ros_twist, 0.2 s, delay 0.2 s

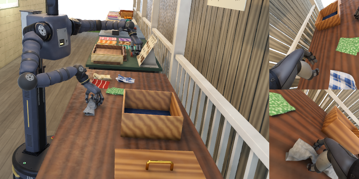R 411 -149 23, -5 -1 -100, 97 24 -5, 59, tips 15 10 125, 24 83 126, 6 84 125, -10 40 66, -21 39 60. L 504 401 240, -1 0 -100, -82 58 1, 21, tips 16 -29 124, 23 -65 125, 7 -65 125, -10 -40 66, -21 -39 60. Base. Camera 1040 -1629 686, -23 91 -33, 96 27 8

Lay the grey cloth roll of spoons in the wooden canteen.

right_twist: {linear: {x: 0.000, y: 0.001, z: -0.003}, angular: {x: 0.00, y: 0.00, z: 0.00}}
right_gripper: {position: 0.060}
right_thumb: {thumb_x: 0.000, thumb_y: 0.000, thumb_z: 0.000}
right_index: {index_x: 0.000, index_y: 0.000, index_z: 0.000}
right_middle: {middle_x: 0.000, middle_y: 0.000, middle_z: 0.000}
right_ring: {ring_x: 0.000, ring_y: 0.000, ring_z: 0.000}
right_little: {little_x: 0.000, little_y: 0.000, little_z: 0.000}
left_twist: {linear: {x: 0.000, y: 0.000, z: 0.000}, angular: {x: 0.00, y: 0.00, z: 0.00}}
left_gripper: {position: 0.021}
left_thumb: {thumb_x: 0.000, thumb_y: 0.000, thumb_z: 0.000}
left_index: {index_x: 0.000, index_y: 0.000, index_z: 0.000}
left_middle: {middle_x: 0.000, middle_y: 0.000, middle_z: 0.000}
left_ring: {ring_x: 0.000, ring_y: 0.000, ring_z: 0.000}
left_little: {little_x: 0.000, little_y: 0.000, little_z: 0.000}
cmd_vel: {linear: {x: 0.000, y: 0.000}, angular: {z: 0.00}}
